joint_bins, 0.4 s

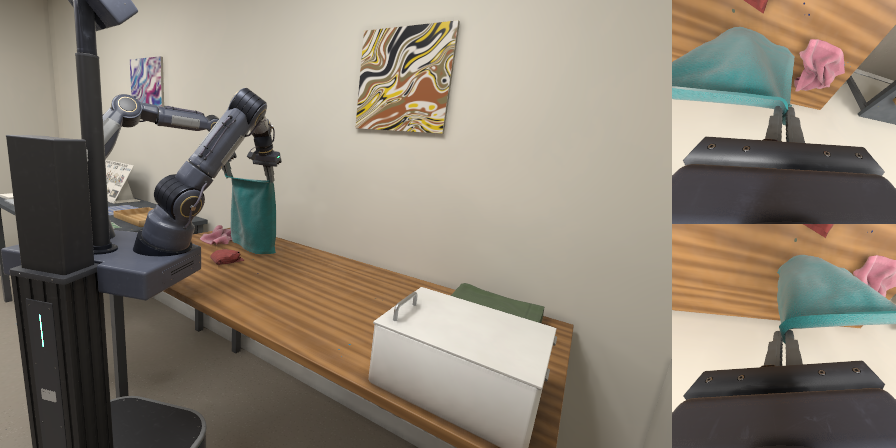R joints 21 23 32 85 -44 60 29, 569 -284 361, 39 -6 -92, 16 99 0, 5. L joints -26 50 18 59 -43 66 36, 609 -67 361, 40 -8 -91, 21 98 0, 5. Torso joints 592. Base. Camera -897 -864 550, 96 18 -23, 21 -98 8

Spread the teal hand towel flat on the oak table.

127 113 138 126 134 143 129 11 124 112 129 129 133 143 130 12 128 128 128 128
